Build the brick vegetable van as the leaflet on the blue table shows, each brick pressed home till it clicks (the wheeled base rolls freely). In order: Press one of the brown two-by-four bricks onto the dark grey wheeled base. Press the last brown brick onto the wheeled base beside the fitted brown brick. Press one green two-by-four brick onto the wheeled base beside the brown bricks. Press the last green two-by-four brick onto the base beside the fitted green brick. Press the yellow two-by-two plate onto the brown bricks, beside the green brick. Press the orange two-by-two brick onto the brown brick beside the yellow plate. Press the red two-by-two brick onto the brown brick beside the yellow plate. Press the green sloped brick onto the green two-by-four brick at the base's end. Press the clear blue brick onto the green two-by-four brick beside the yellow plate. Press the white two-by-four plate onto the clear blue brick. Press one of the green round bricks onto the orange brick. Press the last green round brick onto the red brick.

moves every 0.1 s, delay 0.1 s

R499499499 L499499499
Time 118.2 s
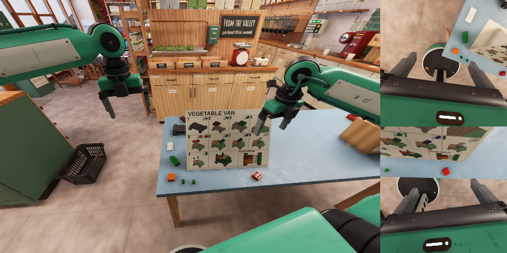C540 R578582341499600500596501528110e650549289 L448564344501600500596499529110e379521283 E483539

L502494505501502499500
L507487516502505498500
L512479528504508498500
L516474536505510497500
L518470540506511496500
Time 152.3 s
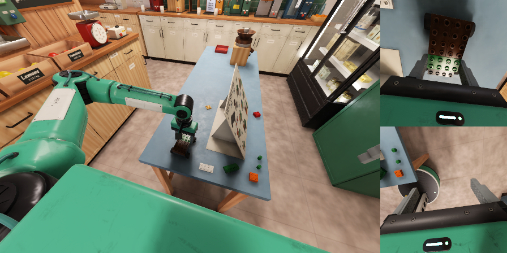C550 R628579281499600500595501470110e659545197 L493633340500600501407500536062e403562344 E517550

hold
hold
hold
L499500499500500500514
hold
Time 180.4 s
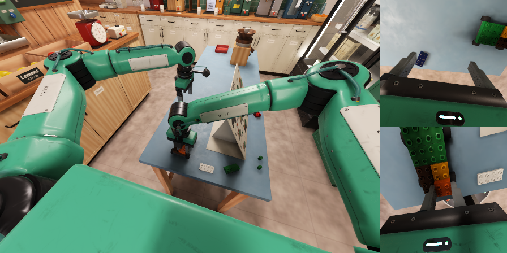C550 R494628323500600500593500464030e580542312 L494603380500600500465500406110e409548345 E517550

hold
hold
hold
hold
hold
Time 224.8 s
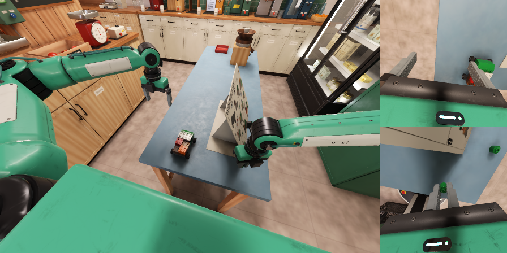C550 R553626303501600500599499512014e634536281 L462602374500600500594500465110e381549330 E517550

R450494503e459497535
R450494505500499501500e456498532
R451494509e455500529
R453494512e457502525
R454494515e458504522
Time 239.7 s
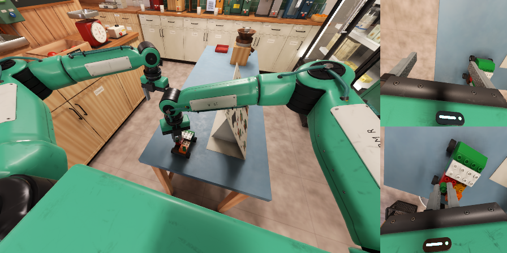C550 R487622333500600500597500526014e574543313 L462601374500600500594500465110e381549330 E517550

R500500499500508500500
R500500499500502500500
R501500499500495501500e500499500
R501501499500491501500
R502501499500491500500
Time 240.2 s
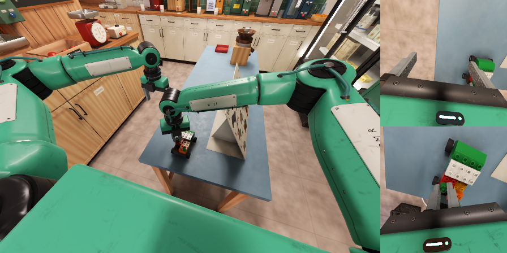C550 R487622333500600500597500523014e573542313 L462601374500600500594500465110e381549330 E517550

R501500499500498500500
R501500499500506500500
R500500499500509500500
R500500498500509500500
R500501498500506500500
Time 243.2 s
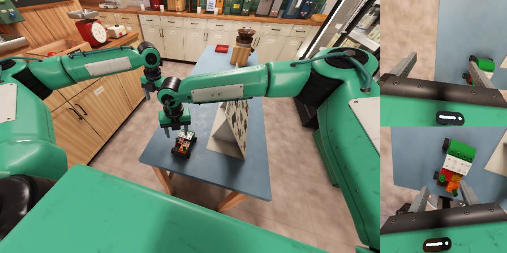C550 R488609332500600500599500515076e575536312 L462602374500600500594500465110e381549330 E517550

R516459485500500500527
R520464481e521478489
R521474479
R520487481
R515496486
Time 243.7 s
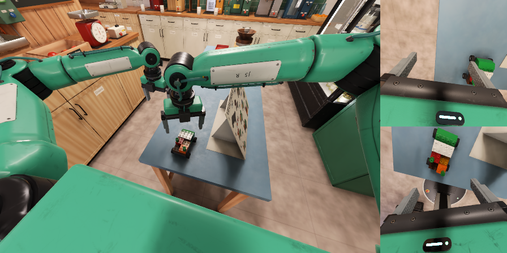C550 R497591323500600501599500515110e586524306 L462601374500600500594500465110e381549330 E517550

hold
hold
hold
hold
hold
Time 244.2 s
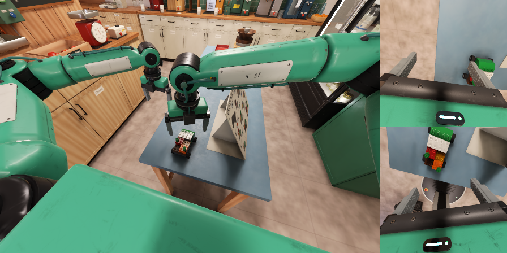C550 R500591321500600500599500515110e590523305 L462602374500600500594500465110e381549330 E517550

hold
hold
hold
hold
hold
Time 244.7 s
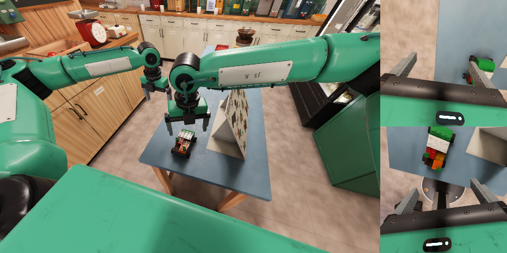C550 R500591321500600500599500515110e590523305 L462602374500600500594500465110e381549330 E517550

hold
hold
hold
hold
hold
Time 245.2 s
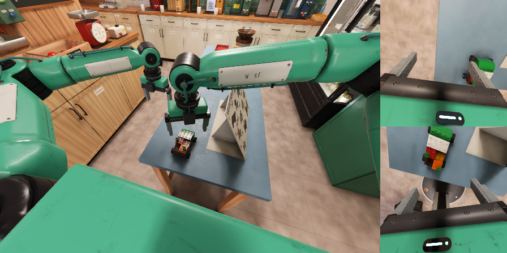C550 R500591321500600500599500515110e590523305 L462602374500600500594500465110e381549330 E517550

done
